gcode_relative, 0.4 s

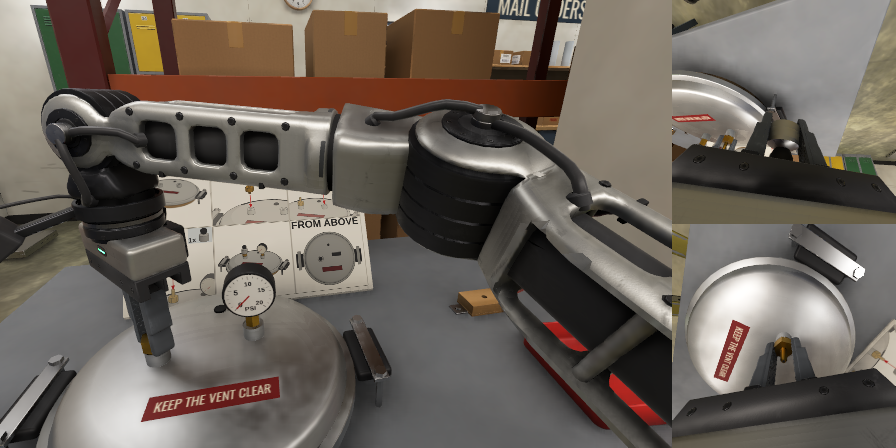R 455 84 102, 0 -1 -100, 80 61 0, 21. L 360 265 120, 44 -24 -87, 48 88 0, 33. Base. Head -15 21. Camera 130 -25 333, 90 -25 -35, -27 -96 0

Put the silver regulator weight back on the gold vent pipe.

T1 G91 G1 X-0.1 Y-0.3 Z-0.1 A0.0 B0.1 C-28.2 S0.3
T2 G91 G1 X0.0 Y0.0 Z0.0 A0.0 B0.0 C0.0 S0.0
